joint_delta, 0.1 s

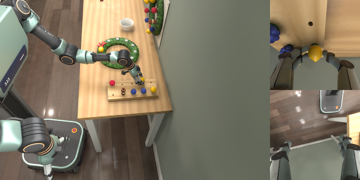R joints -14 144 126 -50 49 118, 397 -332 342, 0 0 -100, 0 100 0, 126, tips 0 -75 146, 12 74 147, -12 74 147. L joints 28 4 70 2 -66 -88, 684 280 69, 52 4 -86, -7 100 0, 35, tips 0 28 146, 12 -24 147, -12 -23 147. Torso joints 798. Base. Camera 644 -484 1048, 0 57 -82, 99 9 6

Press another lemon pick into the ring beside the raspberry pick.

L501500512500487500482t500482494i500514496m500512496 B500500500
